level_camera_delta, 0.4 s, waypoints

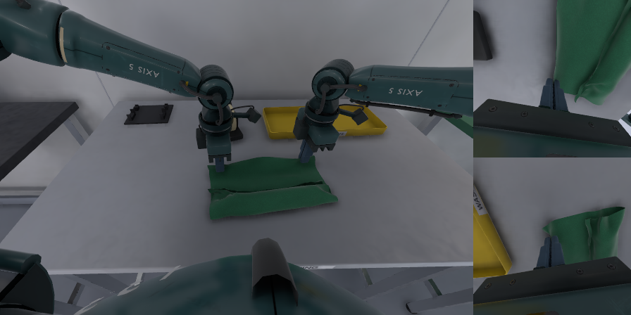R 180 359 358, 0 100 1, 15 1 -99, 2. L -43 360 326, -1 100 1, 15 1 -99, 2. Base. Head 8 45. Camera 390, 0 71 70, 100 0 0

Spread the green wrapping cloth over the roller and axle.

R504456472498500500498 L504456473498501499498 B500500500
